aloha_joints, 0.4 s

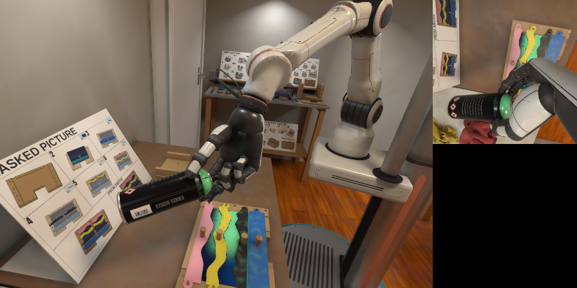R joints -61 25 90 -2 42 145, 406 676 232, 20 89 -41, -2 -41 -91, 56, tips 23 22 177, 35 101 179, 9 98 179, -15 51 110, -31 60 72. Torso joints 530. Base. Camera 219 1039 519, 35 -83 -43, -90 -42 7
[-1.071, 0.444, 1.568, -0.036, 0.737, 2.524, 0.41, 0.023, 0.022, 0.177, 0.035, 0.101, 0.179, 0.009, 0.098, 0.179, -0.015, 0.051, 0.110, -0.031, 0.060, 0.072, 0.530, 0.000, 0.000, 0.000]

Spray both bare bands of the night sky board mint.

[-1.104, 0.493, 1.497, -0.068, 0.747, 2.573, 0.30, 0.023, 0.050, 0.172, 0.032, 0.082, 0.174, 0.008, 0.083, 0.173, -0.015, 0.054, 0.116, -0.031, 0.060, 0.072, 0.530, 0.000, 0.000, 0.000]
